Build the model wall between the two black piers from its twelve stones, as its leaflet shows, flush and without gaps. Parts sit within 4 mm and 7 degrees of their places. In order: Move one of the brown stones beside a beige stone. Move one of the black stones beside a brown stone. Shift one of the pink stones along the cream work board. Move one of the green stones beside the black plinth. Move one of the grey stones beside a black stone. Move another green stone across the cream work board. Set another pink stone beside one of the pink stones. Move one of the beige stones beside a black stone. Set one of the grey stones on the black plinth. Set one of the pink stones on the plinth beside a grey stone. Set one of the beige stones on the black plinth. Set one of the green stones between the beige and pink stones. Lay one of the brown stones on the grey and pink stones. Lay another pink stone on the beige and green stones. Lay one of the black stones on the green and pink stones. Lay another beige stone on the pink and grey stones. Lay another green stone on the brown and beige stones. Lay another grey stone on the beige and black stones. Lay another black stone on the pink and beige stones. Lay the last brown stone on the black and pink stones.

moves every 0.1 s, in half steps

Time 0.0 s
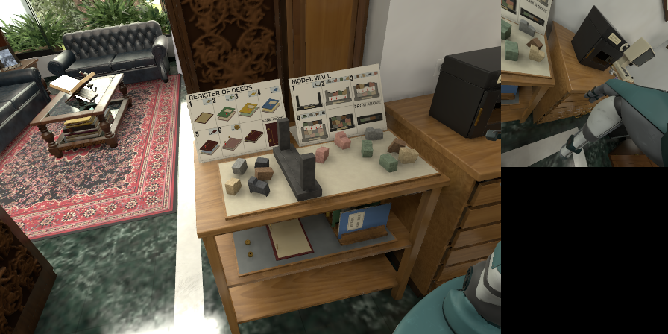C536 R653638400499600500560500580096t515488623i521606624m504606625e590557306

hold
R500496500
R500486500e500486500
R500470500e500468500
R500456500e500456500
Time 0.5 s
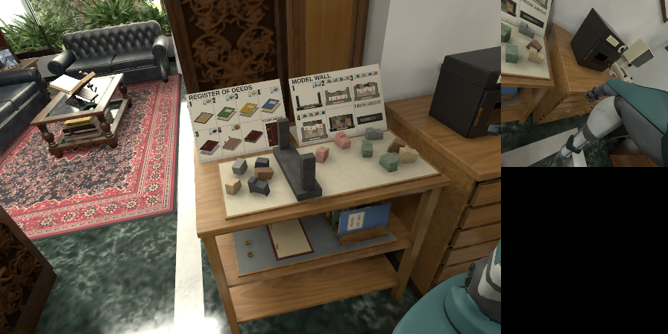C536 R653634400499600501560500580096t515488623i521606624m504606625e590554306

R500448500e498456499
R500448500e498458499
R500454500e498458499
R500458500e500458500
R500458500e500456500
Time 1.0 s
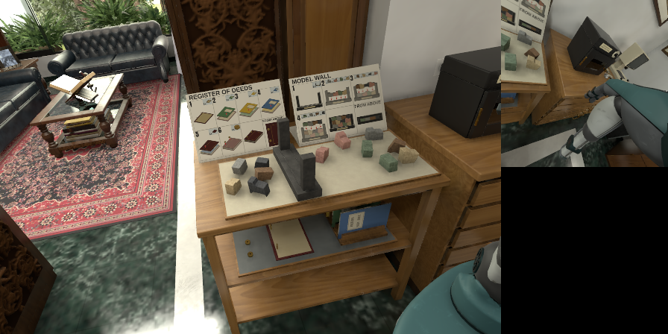C536 R653621400499600500560500580096t515488623i521606624m504606625e589543306

R500456500e500456500
R500456500e500456500
R500456500e500456500
R500458500e500456500
R500462500e502456501
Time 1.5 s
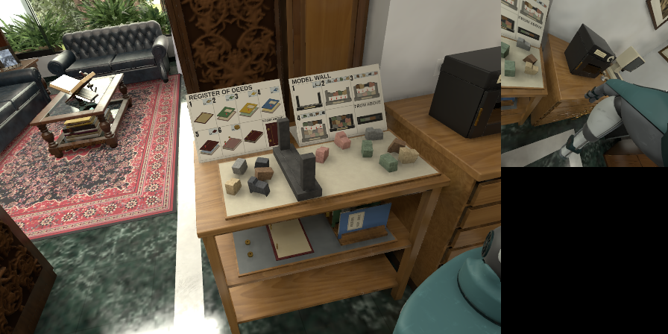C536 R653609400499600500560500580096t515488623i521606624m504606625e589532306

R500474500e504458505
R500488500
hold
hold
hold
hold
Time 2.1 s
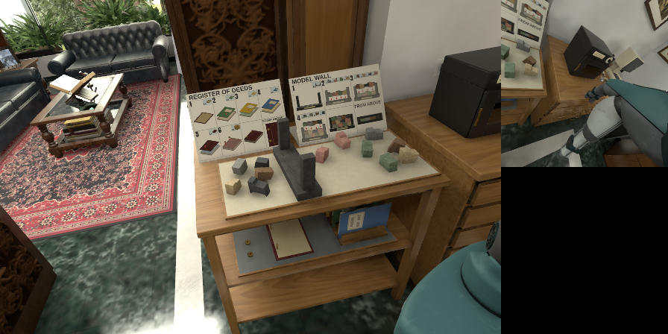C536 R653607400499600500560500580096t515488623i521606624m504606625e590526306

B501500500
B508500500
B521500500
B537500500
B549500499
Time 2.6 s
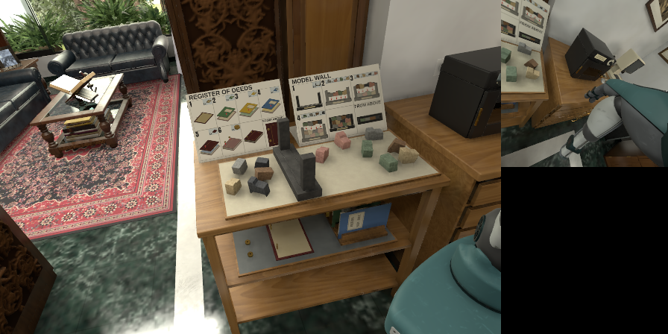C536 R649607406499600501560500580096t515488623i521606624m504606625e585526313

B557500499
B560500499
B559500500
B553500500
B543500500
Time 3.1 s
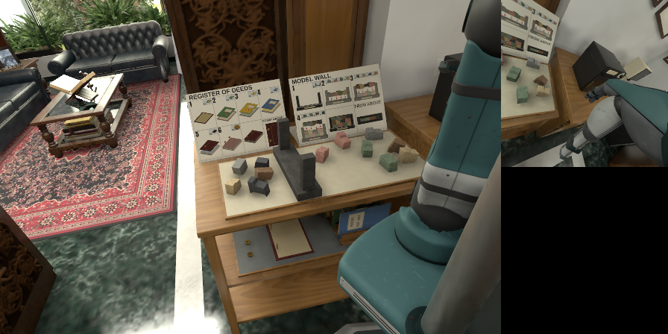C536 R634607432500600500560500580096t515488623i521606624m504606625e570526338

B529500500
B514500500
hold
R502498497
hold
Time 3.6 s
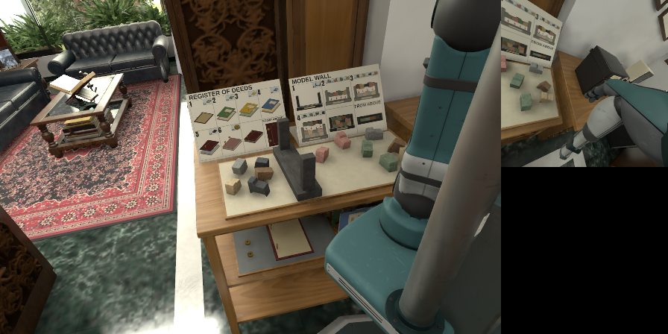C536 R630607438499600501560500580096t515488623i521606624m504606625e566526345

hold
hold
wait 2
Ri501500500
Ri502500500m501500500
Rm502500500
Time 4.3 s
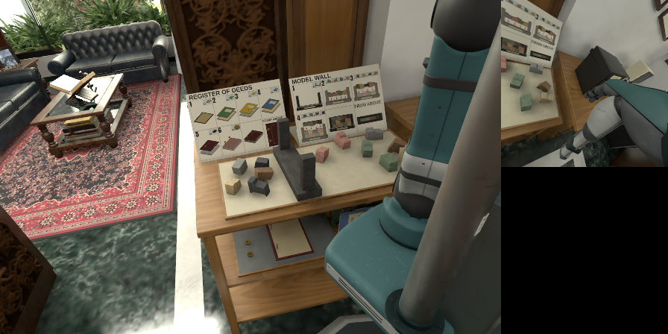C536 R630607438499600500560500580096t515488623i523605624m505606625e566526345

Rm502500500
Ri501500500
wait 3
R500528532504496498500t500510501i500486501m500489500
R499558563509490494500t500511501i500485501m500488500
R500578583522488486500t500514501i500488500m500488500
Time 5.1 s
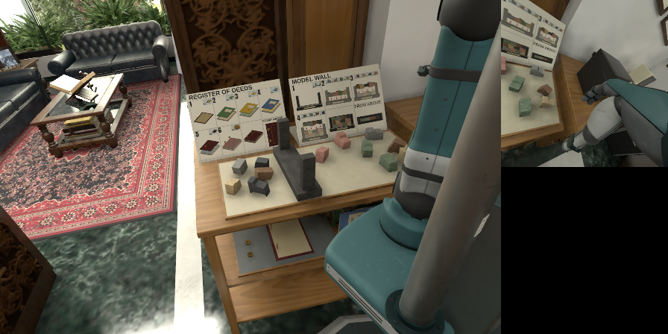C536 R630614446502600505556495582081t515498624i524591626m506596625e570525350

R496580585538490478500t500510500m500490500
R491580582550490474500t500505500i500497500m500495500
R491582582552492475500t500501500i500499500m501500500
R493584586534492487500t500506500i500496500m500498500
R497582591507492500500t499500500i501500500m500499500
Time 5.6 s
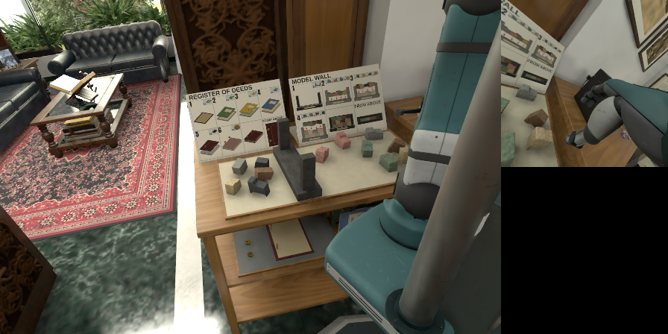C536 R630635469516591537547460579066t515507625i524587625m506589625e585527375

R500578596480492515500t500506500i500497500m500496500
R502578597460494525500t500499500i500501500m500499500
R504578598454494526500
R502580594459496523500
R499578578475496514500
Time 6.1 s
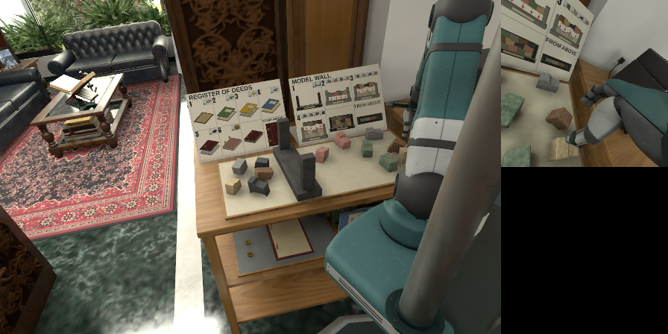C536 R630654490498600508547494588065t515507625i524587625m506587625e596540403

R498570558488496506500
R500548532
R499524512
hold
R498502499
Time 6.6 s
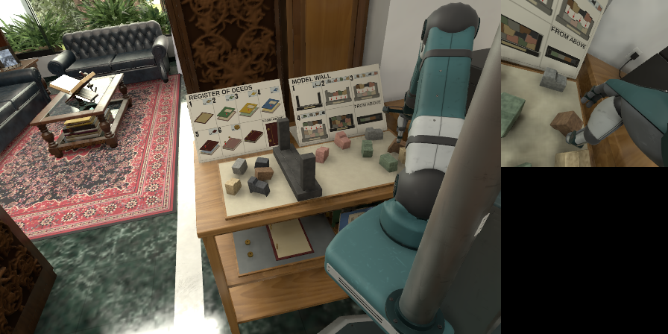C536 R630665498495600503546500589066t515507625i524587625m506587625e599549413

hold
hold
R500522500t500504500i500495500m500495500
R500546500
R502554501t500504500i500495500m500495500
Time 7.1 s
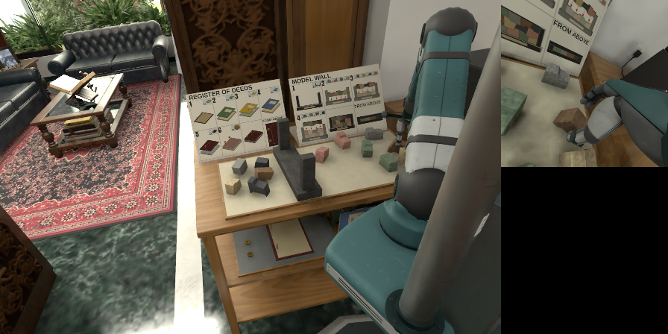C536 R630671498495600503546500589058t515510625i524583625m506583625e600551415

R502542501t500504500i500495500m500495500
R501524498t500504500i500495500m500495500
Rt500504500i500495500m500495500
Rt500504500i500495500m500495500
Rt500504500i500495500m500495500
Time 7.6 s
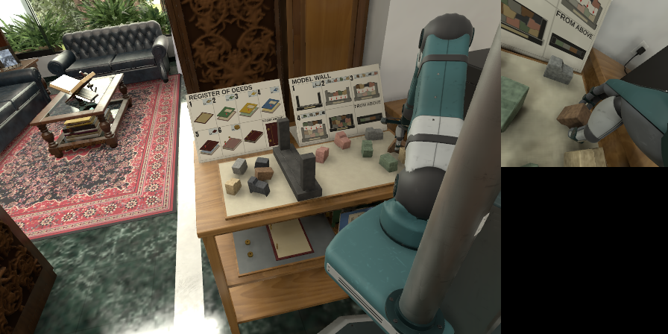C536 R630675498495600503546500589046t515515625i524576625m506576625e601554418

Rt500504500i500495500m500495500
Rt500504500i500495500m500495500
Rt500504500i500495500m500495500
Rt500505500i500495500m500495500
Rt500505500i500495500m500494500
Rt500502499i500499499m500499499
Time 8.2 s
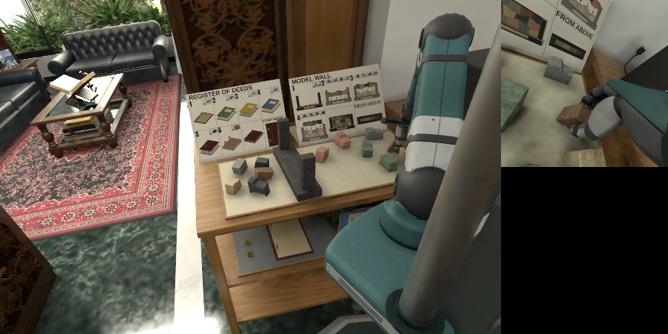C536 R630675498495600503546499589033t515520625i524568626m506568626e601554418

Rt500506499i499498499m500498499
Rt501511498i499496499m500496498
R500494500t501511498i499495499
R500470500t501511498i500494499m500494498
R496438499
R476412495499498502500
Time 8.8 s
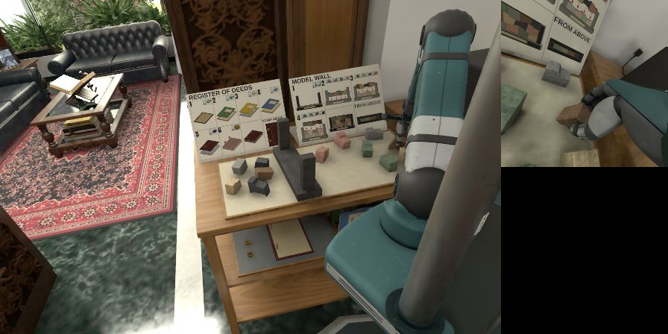C536 R630669498495600503546499589031t515522624i524568625m507568625e600551415

R453400494499492502500i499494499
R420420488500486500500
R392450482500480500500
R376476481500478500500
R372492483499476502500
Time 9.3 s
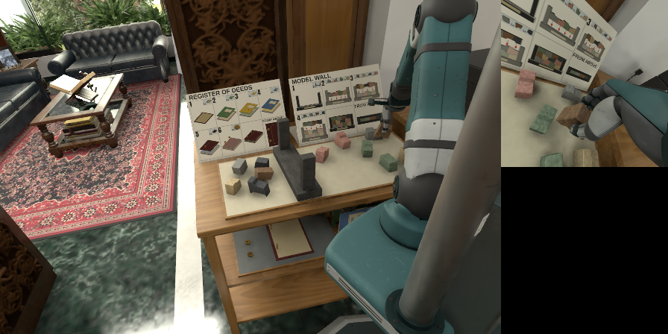C536 R609653494495600503534499594031t515521624i524568626m507568625e589539404

R370498483499474502500
R368500482499474502500
R366500481500474500500
R366500481499472502500
R365500480499472502500
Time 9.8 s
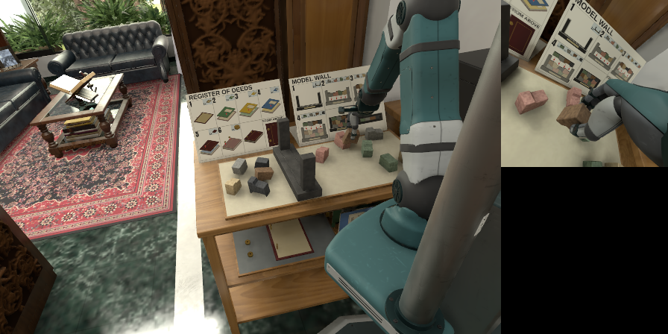C536 R577653489495600501511500599031t515521624i524568626m507568625e578536400

R363498479499472502500
R365500473500472500500
R368500468500472500500
R371500457500472500500
R372498448499472502500
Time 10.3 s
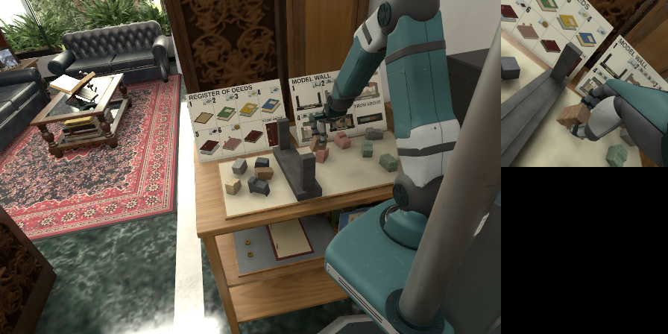C536 R548653483495600499488500599031t515521624i524568626m507568625e568534397

R375498441500470503500
R379500436502470501500
R381500433499470502500
R382498431499470502500
R382500428499470502500
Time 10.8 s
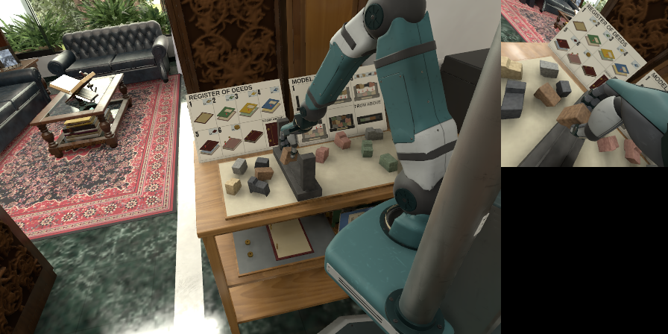C536 R516653466495600498460500592031t515521624i524568626m507568625e559533391

R382500428499470502500
R381500430499470502500
R382500428499470502500
R382504428499470502500
R385512428499472502500
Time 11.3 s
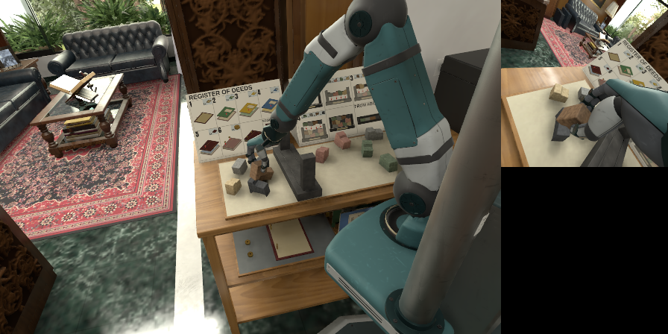C536 R487653449496600497438500578031t515521624i524568626m507568625e549534387

R394538435499476502500
R410564443499480502500
R439582462500486500500
R467584477502492501500
R486568488
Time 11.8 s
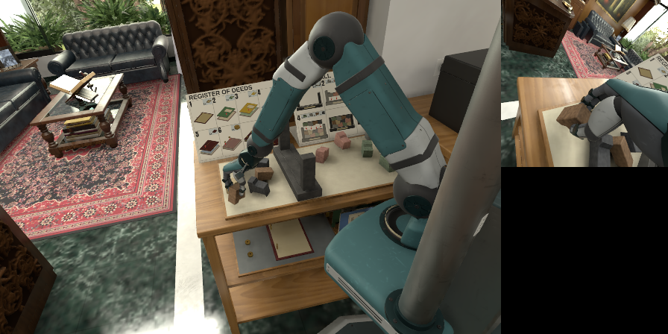C536 R469669437497600496426500568031t515521624i524568626m507568625e534544392

R495548494502498501500
R497524498506486495500
R498510496515474489500
R496502495519466487500
R497504493519466487500
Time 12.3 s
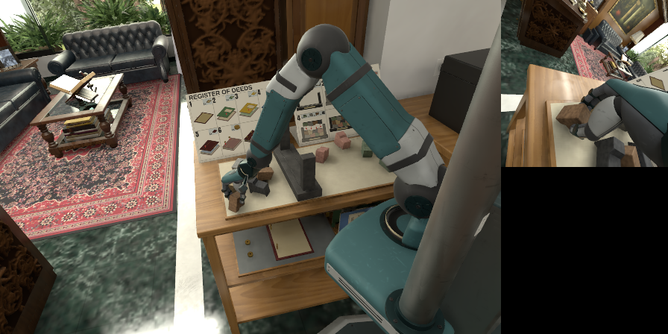C536 R468675437502600505416499555031t516521624i524568626m507568625e530548393

R499504494521466488500
R499504494523466489500
R499504494524466490500
R501504496523468492500
R502504497515480493500
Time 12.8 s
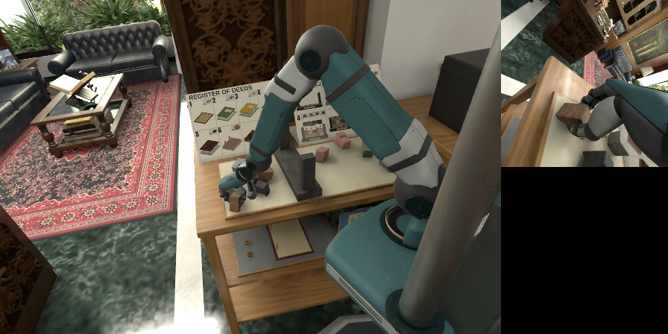C536 R468675436507596526404499528031t516521624i524568626m507568625e529548392

hold
R501502498
hold
Rt500508499i500496499m499496499
Rt500503500i500499500m500499500
R500500500t500499500i500501500m500501500
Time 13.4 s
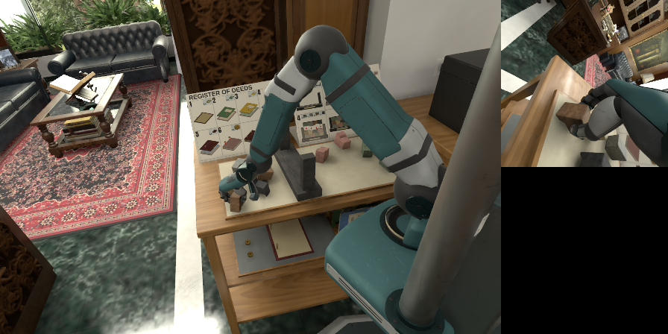C536 R468676436507596529403500524033t515521625i524569626m506568626e528548392

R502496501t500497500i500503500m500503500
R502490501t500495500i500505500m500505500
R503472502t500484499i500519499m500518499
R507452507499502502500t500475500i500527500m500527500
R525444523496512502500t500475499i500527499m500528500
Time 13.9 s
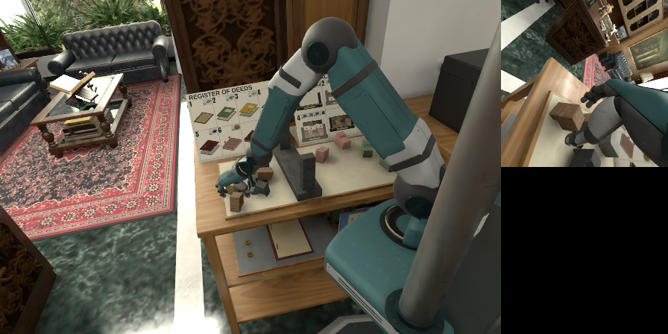C536 R469670436507596529403500525068t515505625i524588626m507587626e532544390

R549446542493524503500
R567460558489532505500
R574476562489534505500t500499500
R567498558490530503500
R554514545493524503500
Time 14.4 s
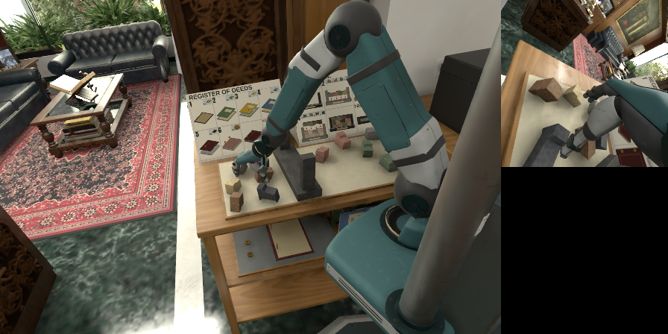C536 R484662448510598518413500549096t515489624i524604625m507604626e542539391

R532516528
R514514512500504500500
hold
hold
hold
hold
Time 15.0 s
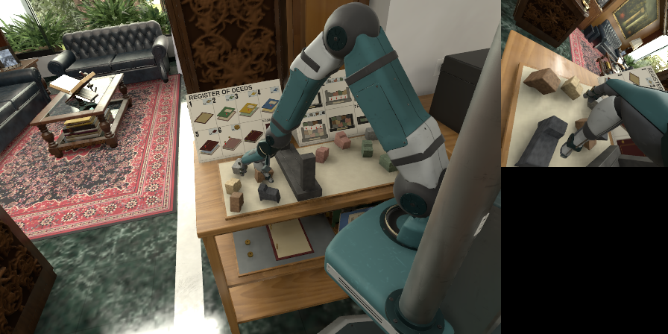C536 R488665452510598517416500554096t515490624i524604625m507604626e543540394

R520490475504494498500i500499500m500499499
R539482452508486496500
R544488445509484494500
R537504455508488496500
R520514475504492498500
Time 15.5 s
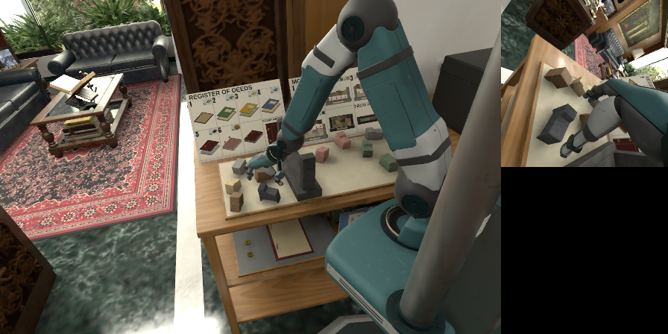C536 R495663443512596524411499546096t515490624i524603625m507603625e547535388

R507512490
R501508498
R499504502498500499500
hold
R500498500500500500500
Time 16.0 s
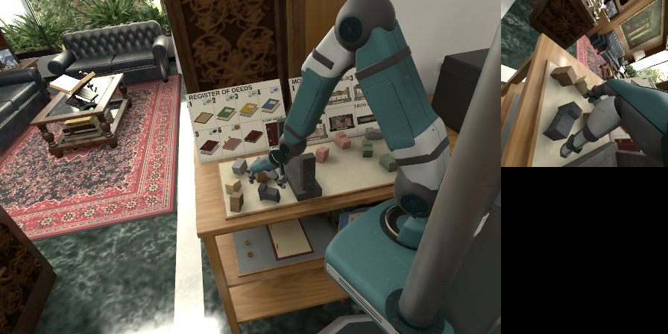C536 R496665442512596524410500544096t515490624i524603625m507603625e547536389

R500504500t500507501i500494501m500494501
R500526500i500493501
R500548500t500506500i500494500m500494500
R501554498t500504500i500496500m500495500
R501546498t500504500i500496500m500495500
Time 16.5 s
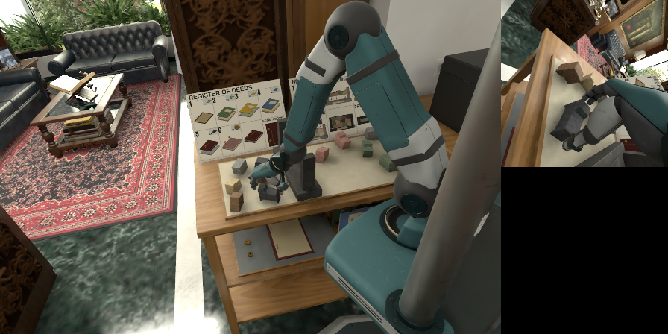C536 R496673441512596524410500544082t515498624i524595625m507596625e542540394

R501526498t500505500i500495500m500495500
Rm500495500
Rt500504500i500496500m500495500
Rt500504500i500495500m500495500
Rt500504500m500495500
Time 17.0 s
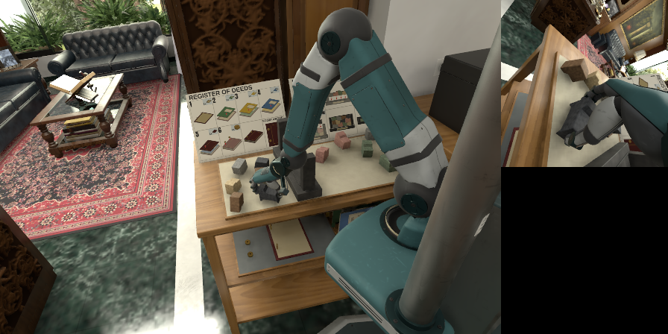C536 R496676441512596524410500544068t515504625i524588626m506588625e540542396

Rt500504500i500496500m500495500
Rt500504500i500495500m500495500
Rt500499500i500495500m500500499
Ri500495500m500501500
Rt500504500i500499500m500498500
R502496501t500511500i499498500m500495500
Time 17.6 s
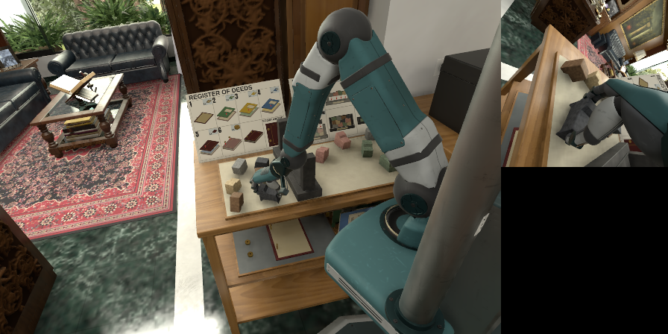C536 R496676441512596524410500544062t515506624i524582626m506585625e540542396

R499478502t501517499i499495499m500492499
R489460505500498500500i499494499
R461460514500494500500t500515499i500492500m500491499
R435476522500492500500t500515499i500491500
R437504524500494500500
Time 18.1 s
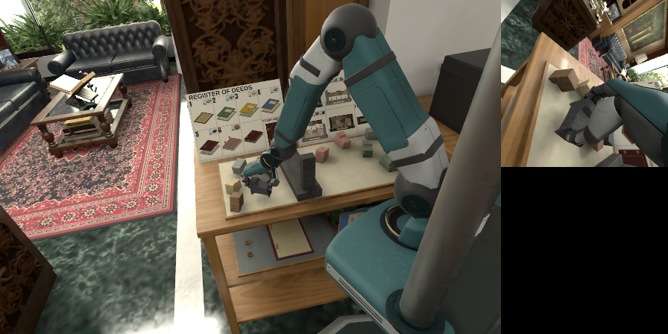C536 R487669445512596525409500541059t516508624i524582626m507584626e541540393

R455526515500496500500i499492499
R478534507
R492528501
R498516499502500501500
hold
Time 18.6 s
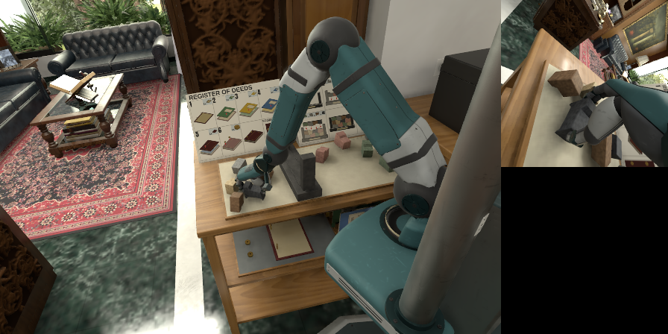C536 R483675446511596525408500540059t515508624i524582625m507584626e535546397

hold
hold
R499504502491514506500t500513500i499494500m499493499
R500506503482528512500t500510500i500495500m499494499
R502506504478536514500t502509500i500496500m500495499
R503504502477536515500t504508500
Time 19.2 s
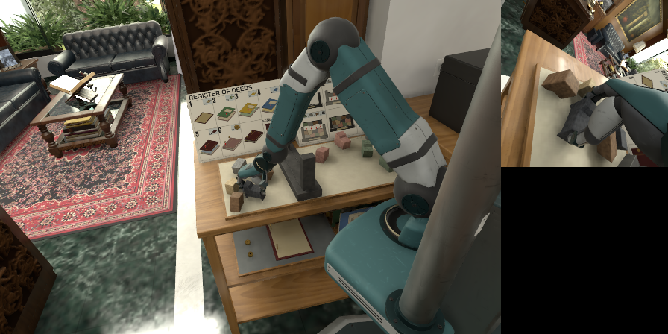C536 R483676447509598516414500551060t512508624i524582626m506584626e535546398

R503504502478538517500i499497499m500495499
R505504503480538518500t504507500m500496499
R505504503482538519500
R505504503483538520500t502507500i500497500m500497500
R506504502485536521500
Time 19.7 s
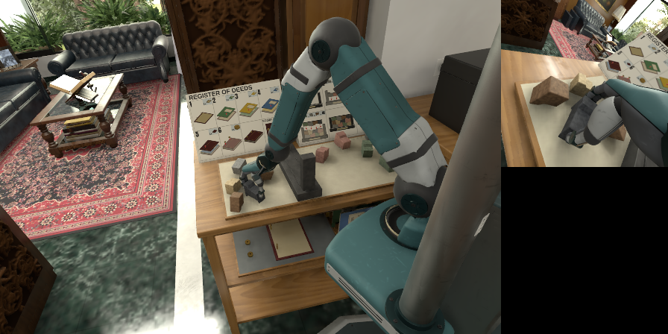C536 R483676447494600495438500578061t515507624i524582625m507583625e536546399

R506504502488534521500
R506504502492522514500t501506500i500497500
hold
R503502500499502502500
hold
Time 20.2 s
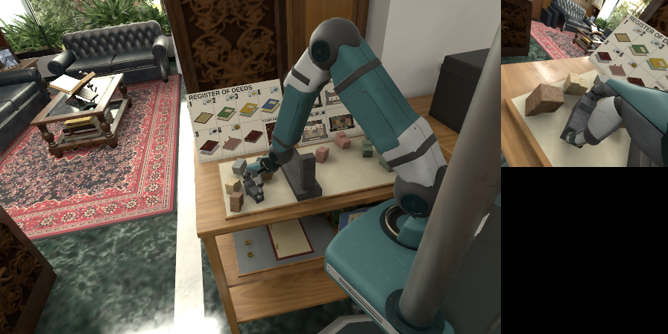C536 R484676447484598491451500587061t515507624i524583625m507584625e537547400

Rt501505500i500498500m499498500
Rt500501500i500499500m500499500
R502500501t500499500i500501500m500501500
R502496501t500497500i500503500m500503500
R502488501t500495500i500505500m500505500
R508464506500502500500t500484499i500517500m500516500
R520440514500506500500t500487500i500513501m500515500
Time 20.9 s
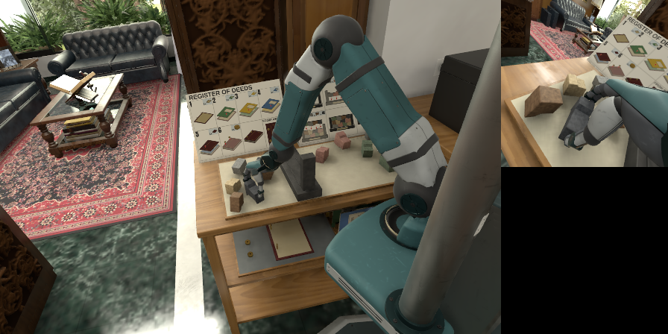C536 R484673447484598491451500587077t515499624i524591626m507592626e539545398

R548432532500514500500t500493500i499508500
R576436552500522500500i499503499
R595448567500526500500
R602456570503530502500i500502500
R606462568515534513500
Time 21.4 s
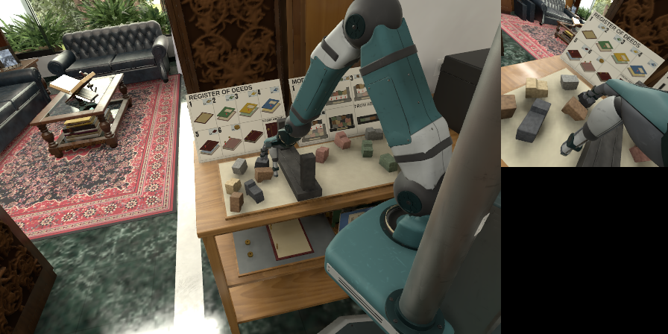C536 R503658460481598495469499595095t515492624i523602625m507602625e553536394

R607468567529538525500
R605478560549538538500
R599486554563536542500
R602490553555536539500
R606494561533536533500
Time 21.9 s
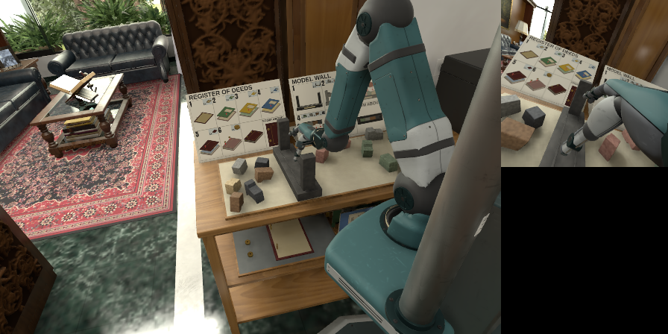C536 R524652475458583536502461592095t515492624i523602626m507602625e560539403

R605498570492536519500
R599502575453534508500
R592512570438532505500
R584528562440528504500
R565554546458522504500
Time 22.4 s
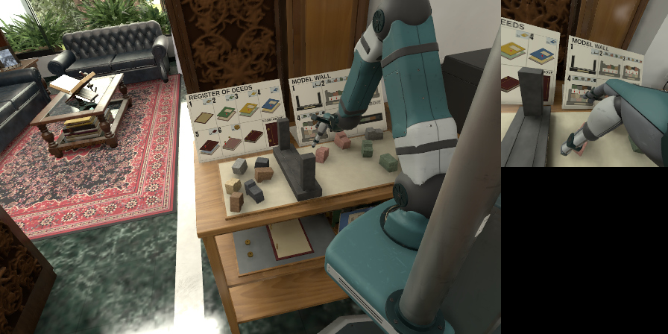C536 R550654494459588526537489592095t515492624i524602626m507602625e570539405

R544568529478516504500
R525554513492508501500
R512528504497504500500
R506510499
hold
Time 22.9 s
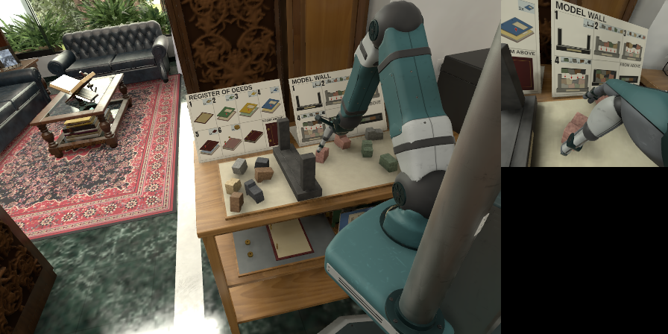C536 R555665497459589519544500590095t515492624i524602626m507602625e571545413

R502500501
hold
hold
hold
R500526500t500505500i500498500m500495500
R502550501
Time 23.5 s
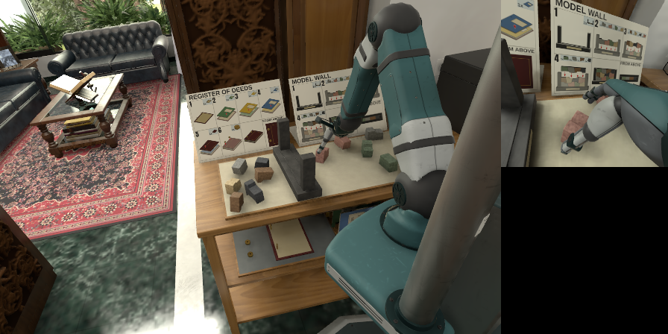C536 R555667497459589520544500590092t516494625i523601626m507601625e571546414

R502558501i500497500m500495500
R502546501t500504500i500497500m500495500
R501526498t500505500i500497500m500495500
Ri500497499m500495500
Rt500504500i500497499m500495500
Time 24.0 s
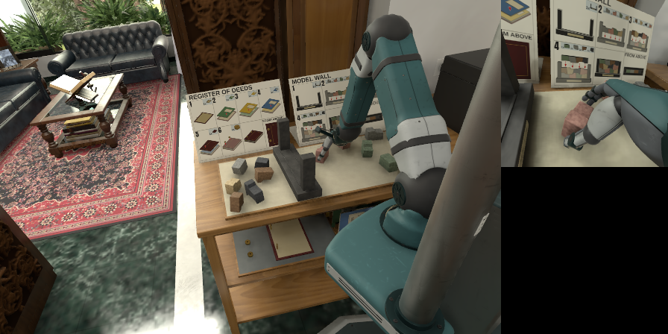C536 R556676497459589520544500590077t516501625i523595626m506592625e570552421

Rt499504500i500497500m500495500
Rt499504500i501494500m500495500
Rt500504500m500495500
Rt500504500i500495500m500495500
Rt500504500i500495500m500495500
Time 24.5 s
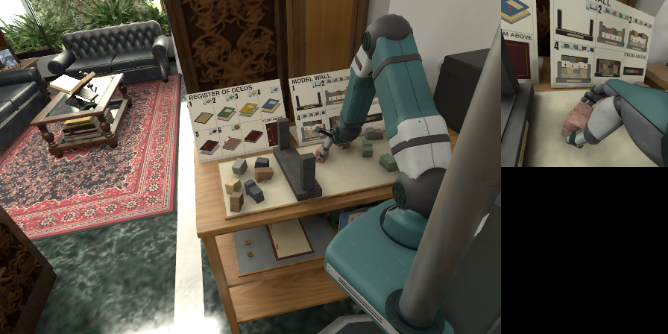C536 R556676497459589520544500590064t515507625i524587625m506584625e571552421

Rt500499500i500495500m500495500
Ri500495500m500499500
Rt500501500i500499500
Rt500508500i500499500m500498499
R498498499500498497500t501514500i499496500m500494499
R500482500497494493500t501516499i499494500m500493499
R500464500494488488500
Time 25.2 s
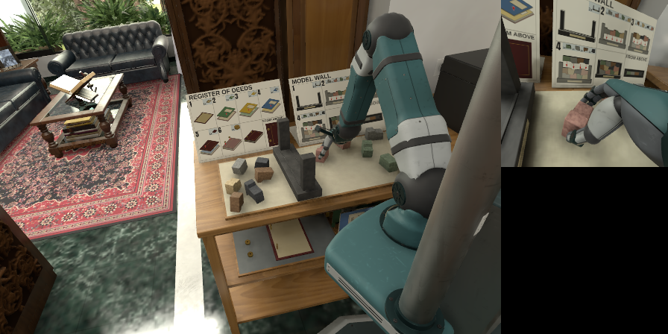C536 R556675497461590518542500591059t515509625i523584625m506582625e571551420

R501462498486474475500t501515499i500492500m500492499
R501470498478460465500
R500480500471446458500
R500486497467436457500
R499490494464428457500
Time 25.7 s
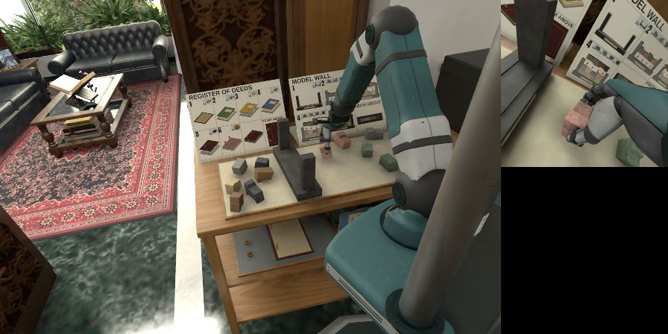C536 R557669495494599485500515599059t515509625i524584626m507582626e570547416

R499494494463424462500
R499498492464420467500
R500500490464418472500
R501502488463416476500
R501502488461416482500
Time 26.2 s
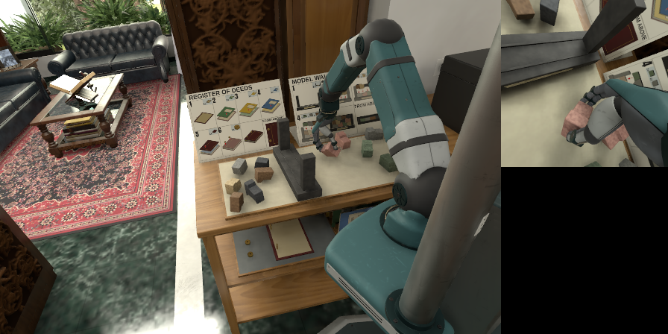C536 R559669492539586467445551566059t515509625i524584626m507582626e567554422

R502504487462416488500
R503504485460414494500
R504502483460414498500
R507502483458416504500
R508502481456418510500
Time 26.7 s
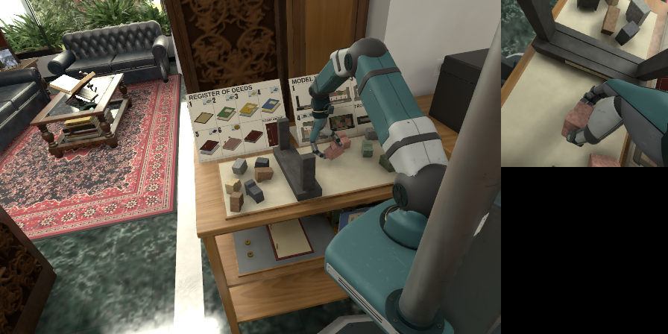C536 R562669488563575479423563491059t515509625i524584626m507582626e564565430

R510504483454418516500
R510504483455420522500
R513504482453424528500
R514504483454432531500
R512506486456440535500
